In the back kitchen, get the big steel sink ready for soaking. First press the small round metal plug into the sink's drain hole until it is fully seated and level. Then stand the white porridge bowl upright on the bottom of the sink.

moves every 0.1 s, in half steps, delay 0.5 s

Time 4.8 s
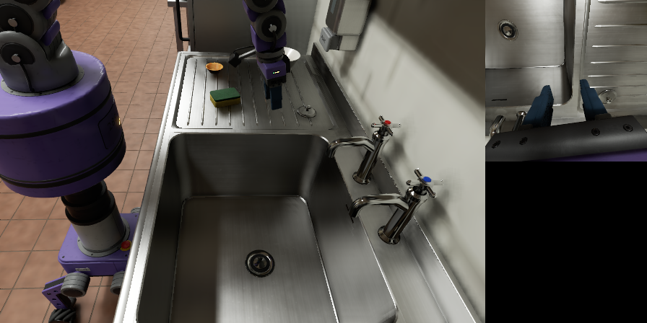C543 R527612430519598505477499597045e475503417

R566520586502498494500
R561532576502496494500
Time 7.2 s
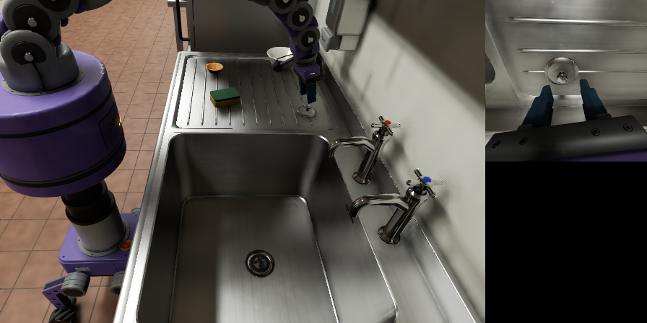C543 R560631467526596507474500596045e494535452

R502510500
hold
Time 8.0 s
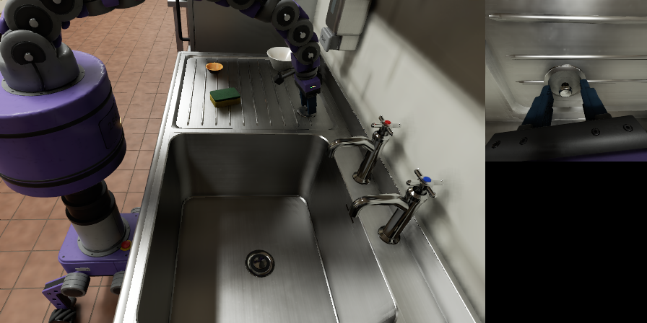C543 R562640466526596507474500597045e496545452

hold
hold
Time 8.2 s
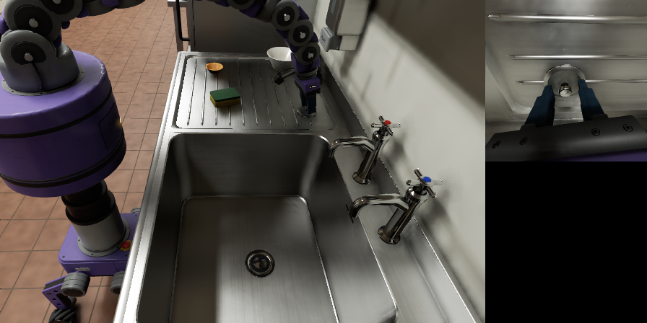C543 R562640466526596507474500597035e497545452

hold
R492478497
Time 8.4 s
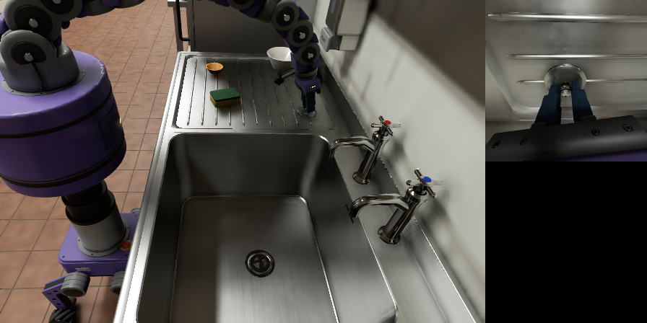C543 R562640466527596507474500597021e496545452

R485458491
R474436478
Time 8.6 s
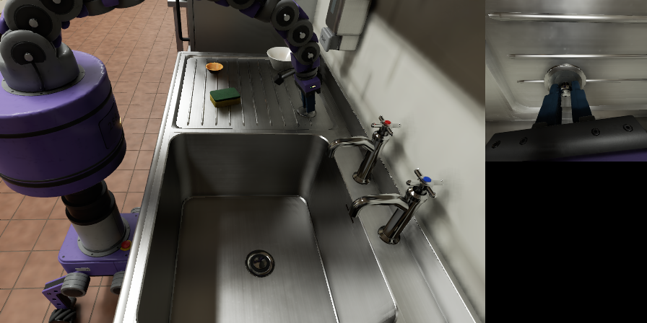C543 R562640466527596507474500597019e496545452

R469428458
R466432436500508502500
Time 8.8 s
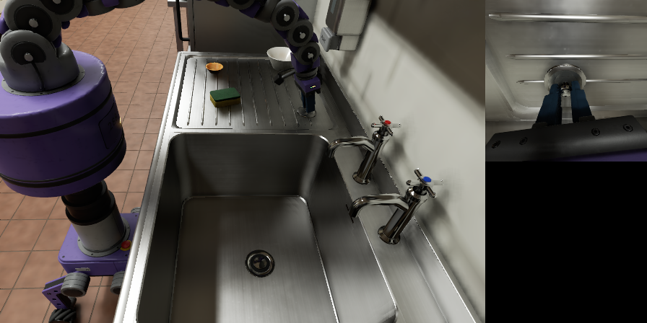C543 R562640466527596507474500597019e496545452

R462448416500514502500
R459468403500516502500
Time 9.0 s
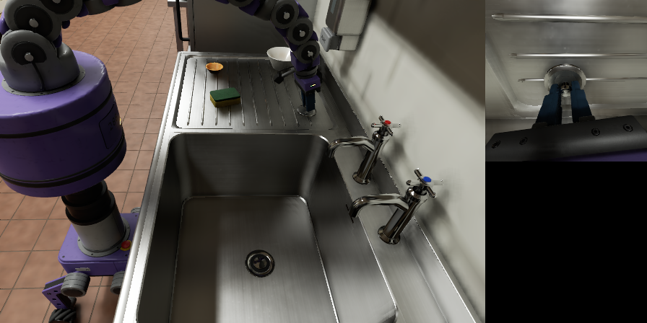C543 R562637466527596507474500597019e496543452

R463480396500516502500
R465496394498516502500
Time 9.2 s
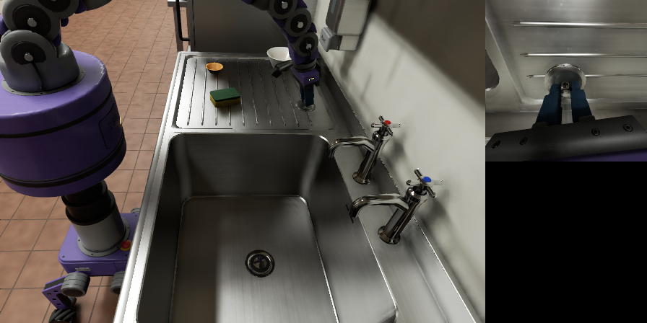C543 R559631464528596507474500597019e494536450

R463508394498516502500
R465520398500516500500
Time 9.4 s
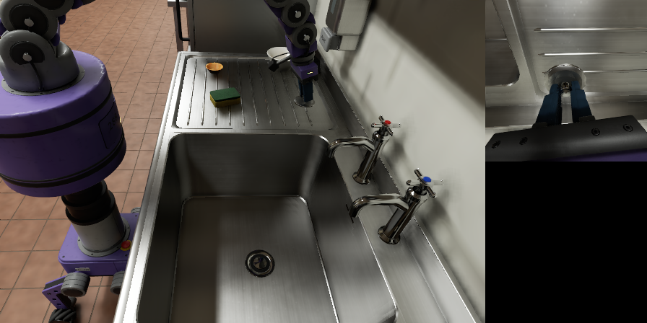C543 R555624457528596506478500597019e492527445

R465534400500516500500
R467544406500516502500
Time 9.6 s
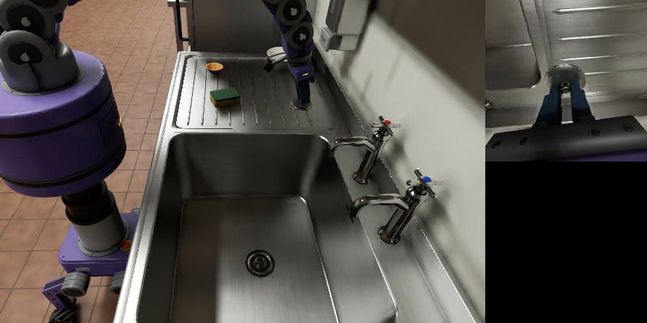C543 R551621446528596505483500599019e489521437

R470552414500516502500
R470562420500516500500
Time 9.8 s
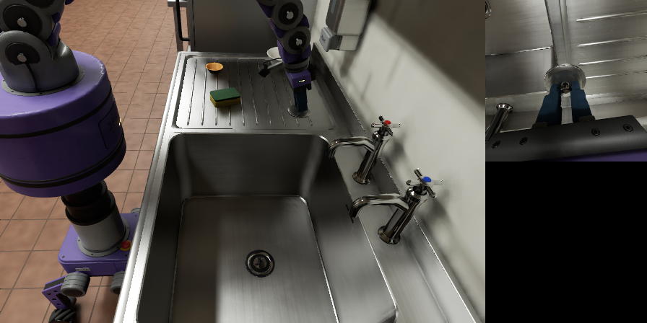C543 R547622435528596503489500599019e487518429

R473570426500514500500
R475574432500514500500
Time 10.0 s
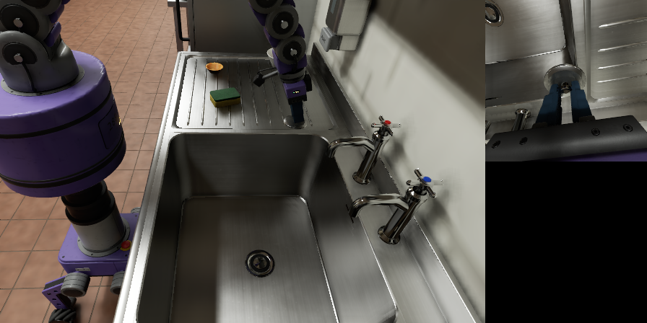C543 R543625425528596502495500600019e486518422

R478576437498514498500
R478580441498512498500
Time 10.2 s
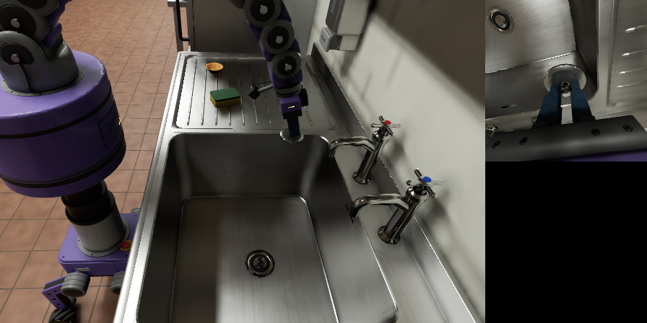C543 R540630415528596500501500600019e486520415

R476584444500512500500
R480580443500514498500
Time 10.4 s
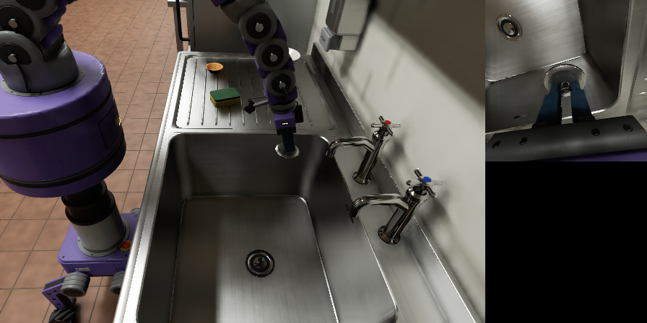C543 R537638407527596499507500600019e487524409

R478582443500514498500
R480582443500514498500
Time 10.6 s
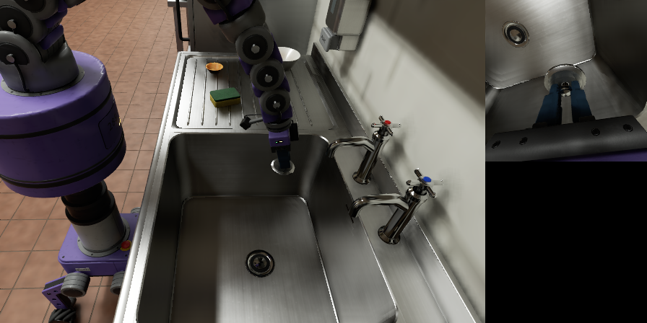C543 R535646400527596497512500599019e488531404

R480582443500514498500
R480580447500514498500
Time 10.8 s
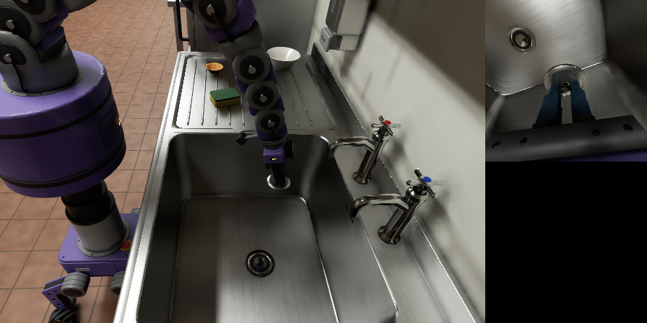C543 R532656393526596496516500599019e489538400

R483572451498512500500
R487552463500508498500
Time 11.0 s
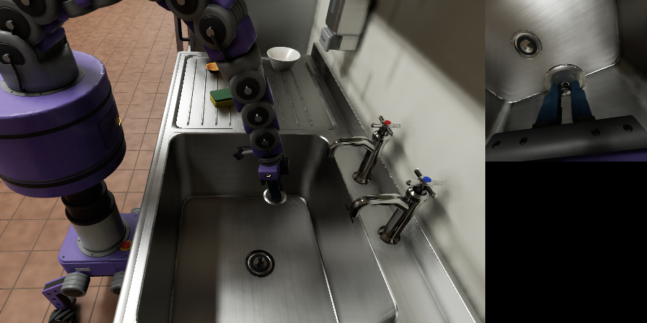C543 R530665387526596494521500598019e490546396

R490534475500506498500
R491516491
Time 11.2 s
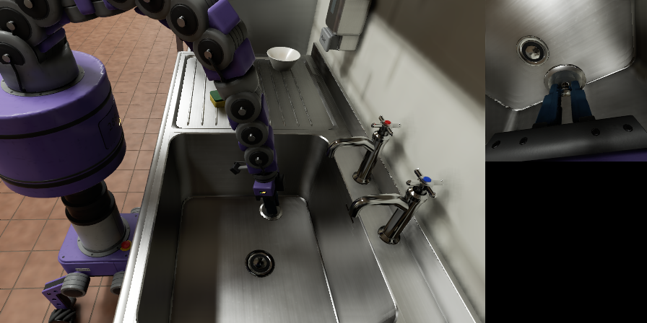C543 R528674381526596493526500596019e490555392

hold
hold
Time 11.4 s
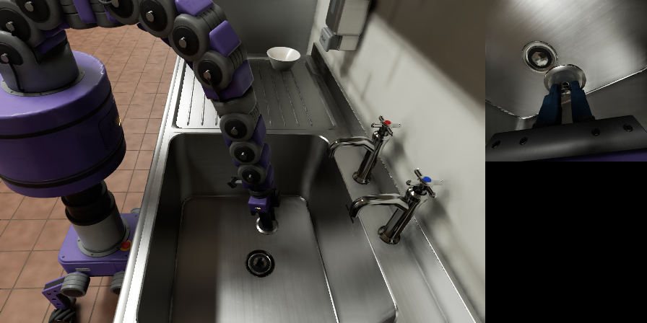C543 R525683375526596492531500595019e490563388

hold
hold
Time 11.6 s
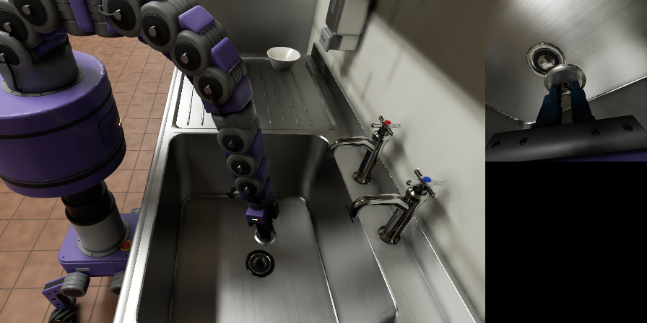C543 R525689371526596491534500594019e490570385

hold
R498496502
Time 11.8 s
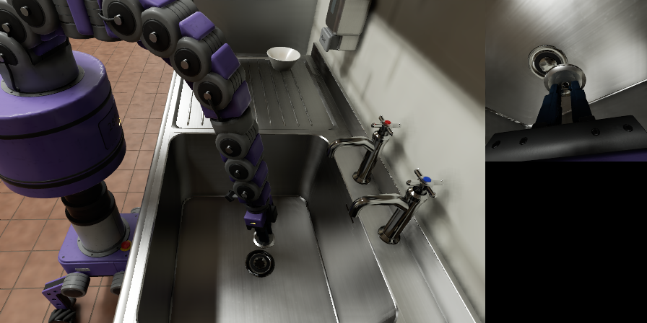C543 R524690370526596491535500594019e490572384

R498496504
hold
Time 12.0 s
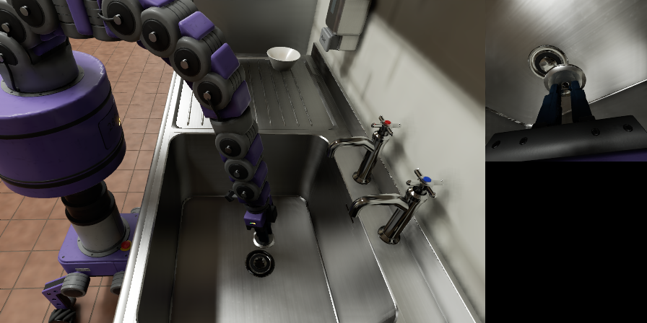C543 R524690370526596491535500594019e490572384

hold
hold
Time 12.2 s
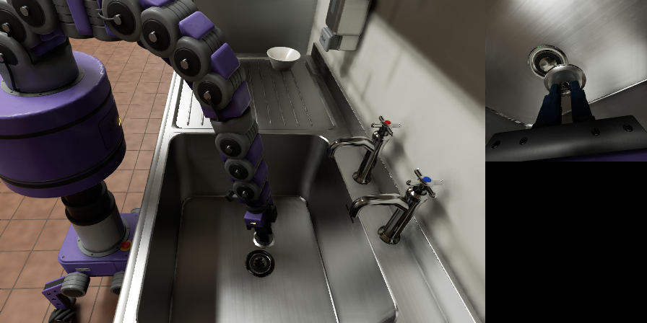C543 R524690370526596491535500594019e490572384

R497510488500502500500
R496528476
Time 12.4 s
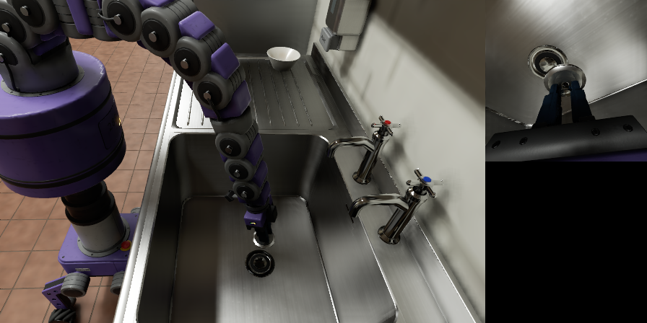C543 R524690371526596491535500594019e490572384

R493548462500502500500
R491558459500502500500
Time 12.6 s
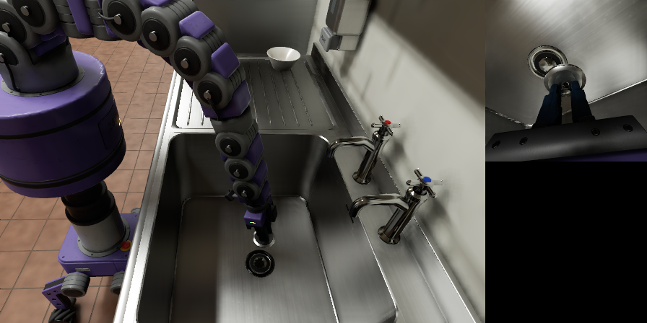C543 R524690371526596491535500594019e490572384

R492558468500502498500
R495552486
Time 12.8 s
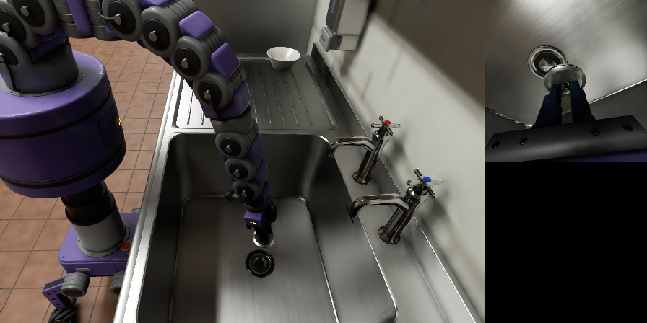C543 R524690371526596491535500594019e490572384

R498536496
R498520500
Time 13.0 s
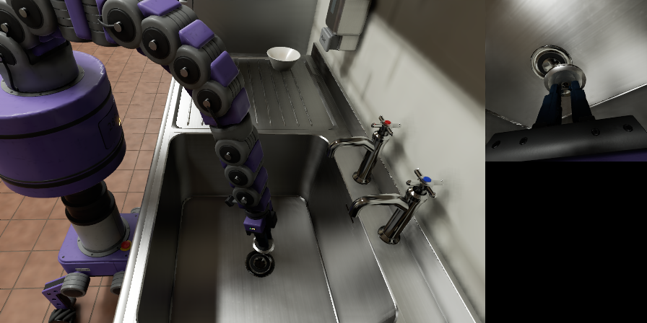C543 R524695367525596490536500593019e489575382

R496512502
R498510502
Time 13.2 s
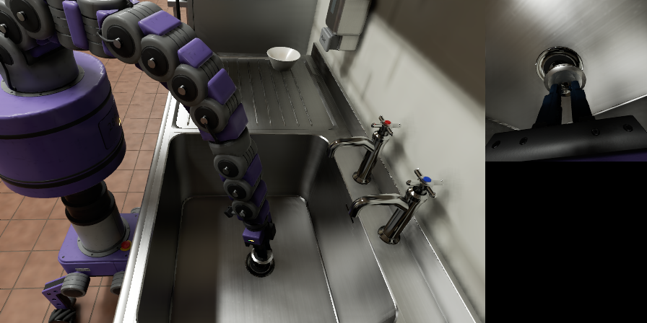C543 R523702362525596490536500593019e488582378

hold
hold
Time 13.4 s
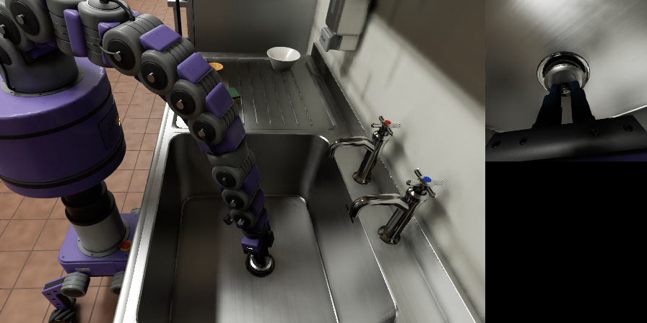C543 R523707361525596490537500593019e487589377

R500502500
R500498500500500500517
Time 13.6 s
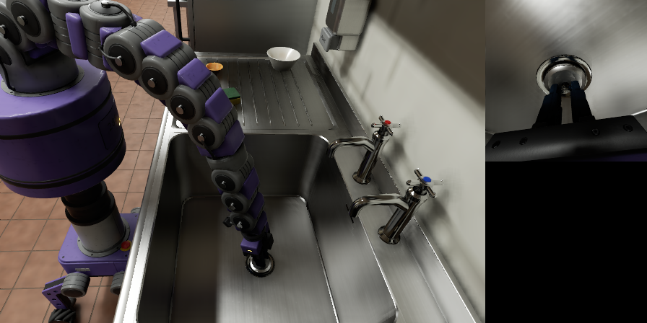C543 R523709361525596490537500593019e487592376

R498496500
hold
